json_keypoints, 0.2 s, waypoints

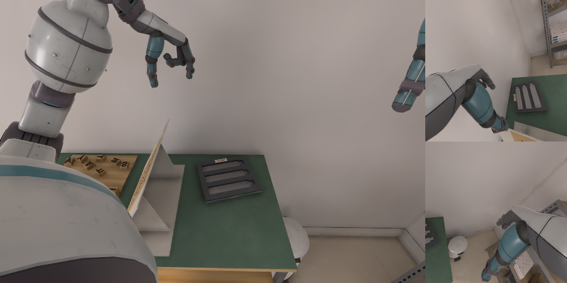R 597 76 1373, 0 0 -100, 100 0 0, 119, tips 21 -14 152, 30 130 154, 6 130 155. L 443 566 1302, 2 5 -100, -99 11 -2, 62, tips 21 0 153, 22 -111 154, 8 -55 93. Base. Camera 154 66 1493, 53 60 -60, 75 -66 0
{"right": {"points": [596.8, 76.7, 1493.2, 527.5, 76.5, 1373.1, 666.5, 76.5, 1373.3], "thumb": [21.3, -13.6, 151.9], "index": [29.9, 129.6, 153.6], "middle": [5.7, 130.2, 154.5]}, "left": {"points": [440.5, 559.8, 1421.6, 402.3, 570.4, 1301.1, 483.8, 561.0, 1302.4], "thumb": [21.5, -0.5, 153.1], "index": [21.7, -111.1, 154.4], "middle": [8.2, -54.7, 92.8]}, "base": [0.0, 0.0, 0.000]}

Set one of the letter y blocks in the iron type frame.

{"right": {"points": [596.7, 76.2, 1493.6, 527.4, 75.9, 1373.5, 666.4, 75.9, 1373.8]}, "left": {"points": [414.1, 600.9, 1374.2, 383.2, 619.1, 1254.6, 450.7, 605.9, 1255.0], "thumb": [21.5, -10.5, 153.1], "index": [21.7, -101.1, 154.4], "middle": [8.2, -54.7, 92.7]}}
